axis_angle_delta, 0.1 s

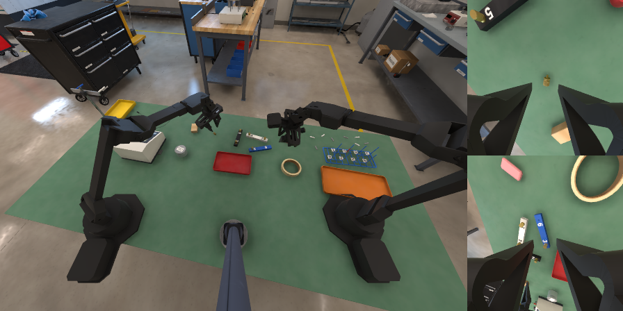R 365 -202 995, 26 22 -94, -97 0 -26, 30. L 510 106 913, 15 -9 -98, -71 68 -17, 34. Head 0 55. Camera -88 0 1508, 57 0 -82, 0 -100 0

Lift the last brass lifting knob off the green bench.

right rotation: 0.23 0.12 -0.97 0.1
left position: 0.0 0.3 -0.1; rotation: 0.04 -0.06 -1.00 4.0; gripper: 3.4
